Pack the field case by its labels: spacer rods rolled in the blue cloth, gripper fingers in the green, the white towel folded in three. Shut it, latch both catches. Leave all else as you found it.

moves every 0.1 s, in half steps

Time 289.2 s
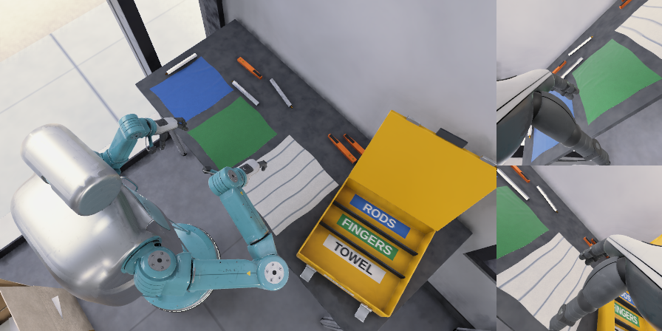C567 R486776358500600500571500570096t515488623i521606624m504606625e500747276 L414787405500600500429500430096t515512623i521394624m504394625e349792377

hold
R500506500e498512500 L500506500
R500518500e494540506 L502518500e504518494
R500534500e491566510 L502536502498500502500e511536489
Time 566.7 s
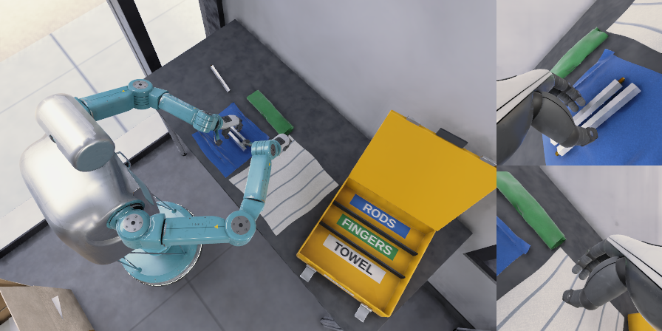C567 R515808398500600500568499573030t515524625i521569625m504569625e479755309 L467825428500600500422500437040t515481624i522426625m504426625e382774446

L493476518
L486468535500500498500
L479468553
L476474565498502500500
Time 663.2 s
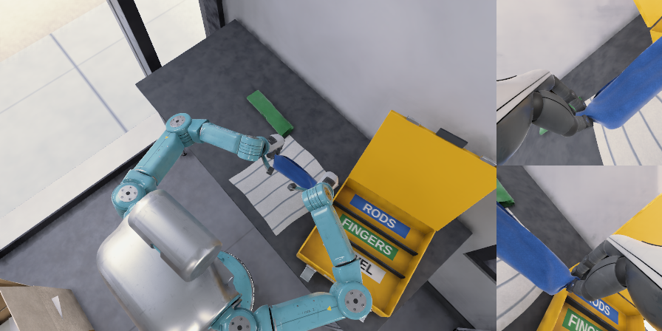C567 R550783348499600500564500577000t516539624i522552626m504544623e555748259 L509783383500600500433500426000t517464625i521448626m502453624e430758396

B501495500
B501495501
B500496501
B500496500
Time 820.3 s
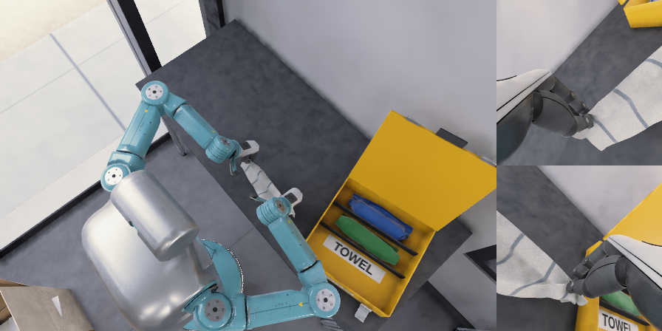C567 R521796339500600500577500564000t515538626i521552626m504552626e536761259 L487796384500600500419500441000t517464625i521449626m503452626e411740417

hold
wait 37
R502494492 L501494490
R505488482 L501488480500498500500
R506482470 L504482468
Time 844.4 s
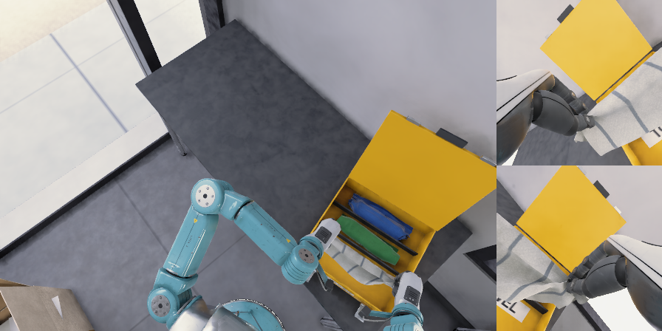C567 R587748271512597519555478581000t515538626i521552626m504552626e601740186 L542748304513598517439522424000t519465625i521450626m503455625e464714324

B513548502
B515554502
B517559502
B517561502
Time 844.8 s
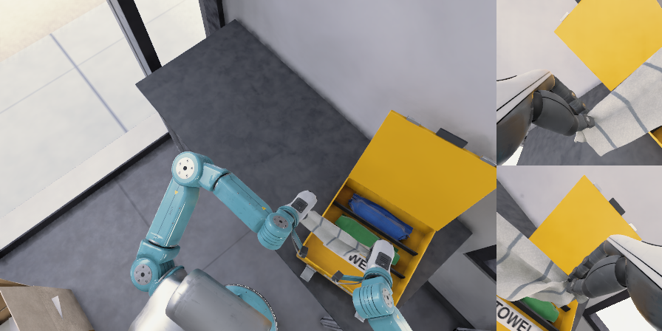C567 R573748292512598518554478581000t515538626i521552626m504552626e587740208 L527748325513598517440522423000t519464625i521450626m503455625e449714344

B517561503
B517559503
B516556502
B514550502
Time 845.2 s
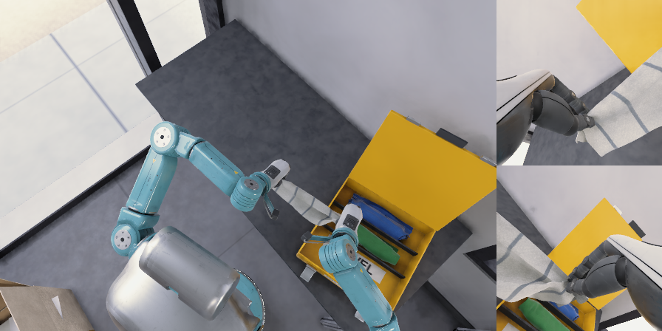C567 R556748316512598518554478581000t515538626i521552626m504552626e571740231 L510748349513598517440522423000t519464625i521449626m503455625e432714367

B512542502
B509533502
B506524501
B504513500
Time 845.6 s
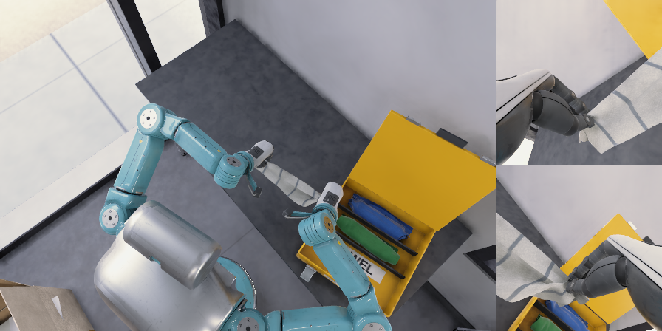C567 R546748330512598518553478582000t515538626i521552626m504552626e562740245 L500748363513598517441522422000t518464625i521449626m503455625e422714380

hold
hold
hold
hold
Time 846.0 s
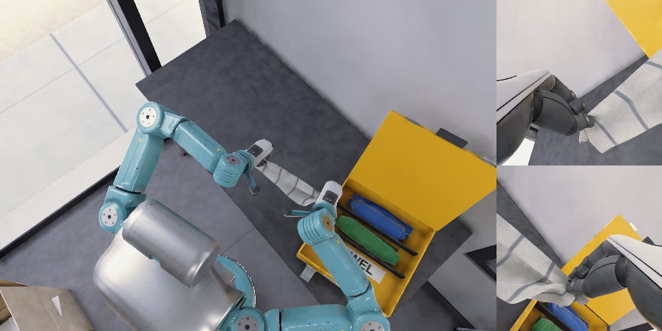C567 R546748330512598519553478582000t515538626i521552626m504552626e561740246 L500748363513598517441522422000t518464625i521449626m503455625e421714381

hold
hold
hold
hold
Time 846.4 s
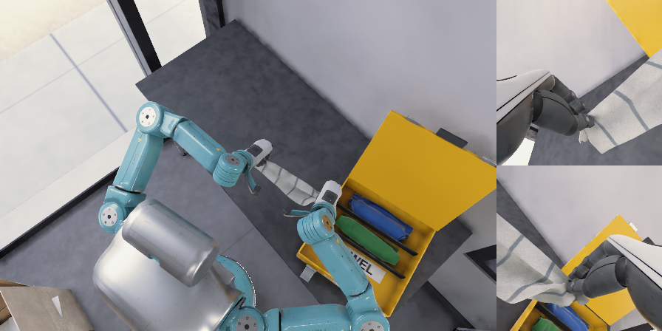C567 R546748330512598518553478582000t515538626i521552626m504552626e561740246 L500748363513598517441522422000t518464625i521449626m503455625e421714381

hold
hold
hold
hold
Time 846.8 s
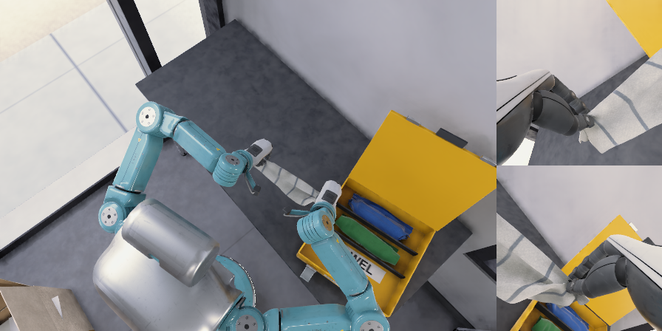C567 R546748331512598518553478582000t515538626i521552626m504552626e561740246 L500748363513598517441522422000t518464625i521449626m503455625e421714381

hold
hold
hold
hold
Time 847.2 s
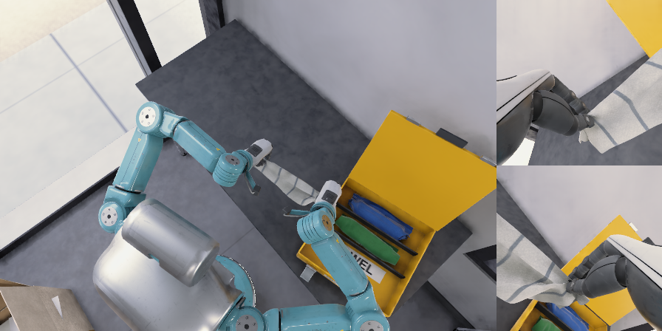C567 R546748331512598518553478582000t515538626i521552626m504552626e561740246 L500748363513598517441522422000t518464625i521449626m503455625e421714381

hold
R490508499 L490508499
R478516501498500502500 L478516501498500502500
R464526500496502502500 L464526502496502504500
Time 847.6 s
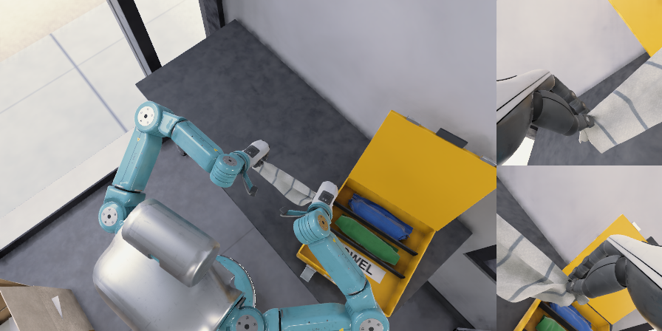C567 R544750331512598518554478582000t515538626i521552626m504552626e561741247 L498750363513598517441521422000t518464625i521449626m503455625e420715382

R454532499494502504500 L456532501496502504500
R450534499 L452534501496502504500
R450534499496500504500 L450534501496500504500
R450536499494502504500 L450536501496500504500
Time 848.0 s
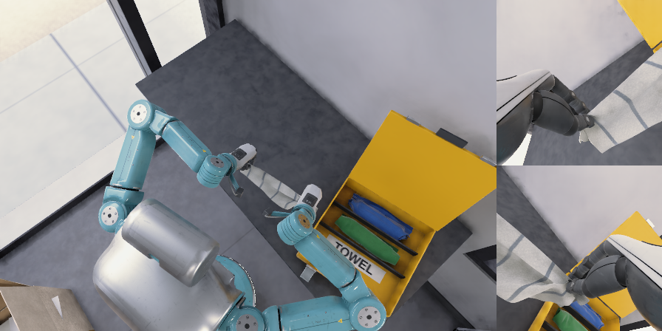C567 R533757330510598515555482582000t515538626i521552626m504552626e561742253 L488757364510598514439517422000t518464625i521449626m503455625e412719386

R450536501494502504500 L452536503494502504500
R450536501494502504500e494490532 L452536503494502504500
R452536501496502504500e492480528 L452534501496502504500
R456534501496500504500e492486528 L458536504496500506500
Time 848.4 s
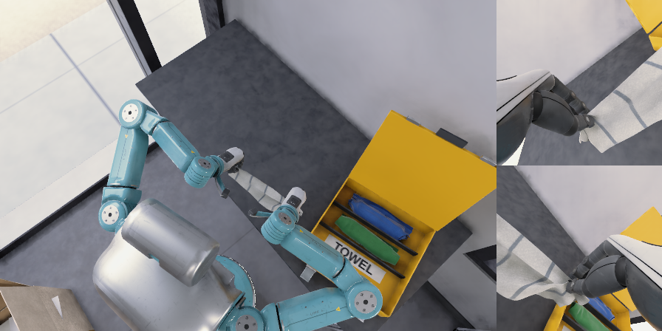C567 R521766330507599510557487581000t515538626i521552626m504552626e559741260 L476766364508599510438513423000t518464625i521449626m503455625e404724390

R464536506494500504500e494490526 L465538508496500506500
R483542513 L483542515496500504500
R501544520496500504500 L501546522496500504500
R515548525496500504500 L514546527496500504500e494526506
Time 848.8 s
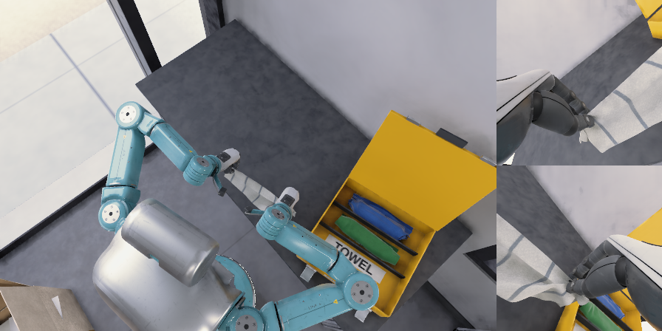C567 R518775334505600507557492582000t515538626i521551626m504552626e558742265 L473775368505600507437508422000t518464625i521449626m503455625e399730392

R522550529496500504500 L520548529496500504500e498522504
R522550531 L520548531496500502500
R522548529496500502500 L522548531496500502500
R522548529496500502500 L522550531
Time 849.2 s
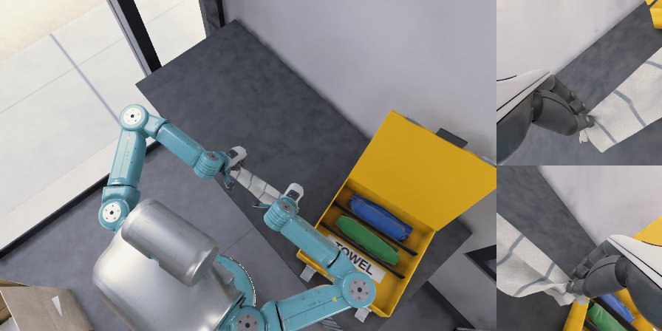C567 R522784339503600504557495582000t515538626i521551626m504552626e558748265 L477784373503600504437505422000t518464625i521449626m503455625e399736392

R524550531498500502500 L522550529498500502500
R524550531498500502500 L522548529496500504500
R524548529496500502500 L524548531
R526544532498500502500 L526546534498502502500
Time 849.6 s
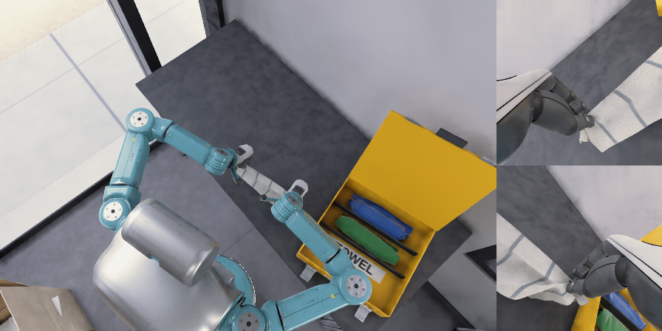C567 R528796347501600500557499582000t515538626i521551626m504552626e557754266 L483797380500600501437501422000t518464625i521449626m503455625e400742393

R528542536500498502500 L526542536e512516499
R530538538 L528536540498502500500
R532534540500498500500 L530534542
R532532542500498500500 L532532542500502500500
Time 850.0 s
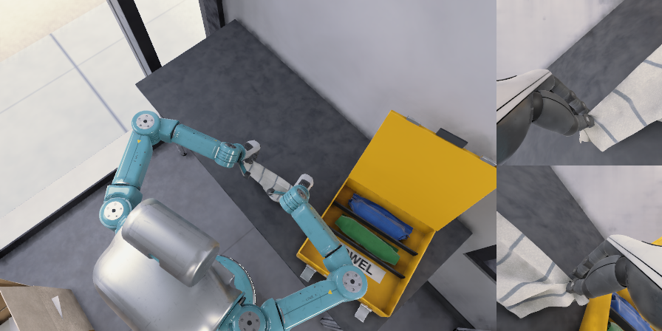C567 R534805355500600499556500583000t515538626i521551626m504552626e555758269 L489805389499600499436499423000t518464625i521449626m503455625e403746392

R531532544500498500500 L531530544
R534530542502496500500 L531530544502504498500
R534530542 L531532544
R534530542 L532532542500502498500e524512493
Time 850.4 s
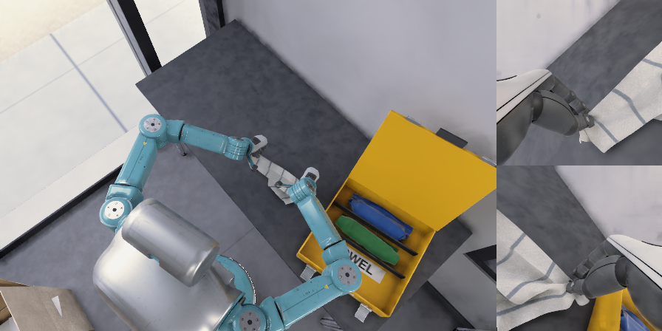C567 R541811364500600500554500584000t515538626i521551626m504552626e553761273 L496812398499600500435500424000t518464625i521449626m503455625e408750391

R533532544500498500500 L531530544500502498500
R531532544500496500500 L531530544500504500500
R532532542502496498500 L532532542500504500500
R532532540502496498500 L532532542500504498500
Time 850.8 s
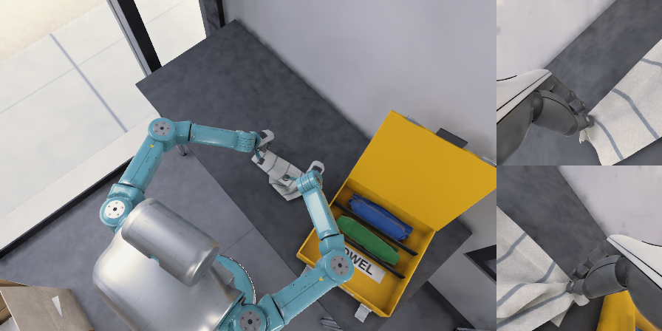C567 R548819373500600500552500585000t515538626i521551626m504552626e549763280 L503819407499600500432499426000t518464625i521449626m503455624e414753389

R532534540500496500500 L530534540500504498500
R526534534500496500500 L526532534
R521532525 L520530527502502498500
R515526517 L513524519
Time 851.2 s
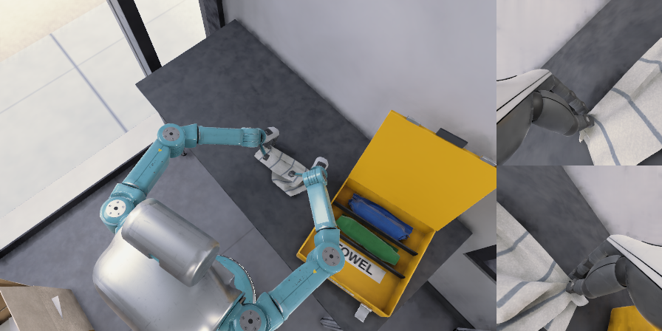C567 R553826380500600499550501586000t515538626i521551626m504552626e543766286 L508826414500600500431500428000t518464625i521449626m503455624e420758386

R509518511 L507520510
R506510504 L504510506500500500500
L502506502
hold
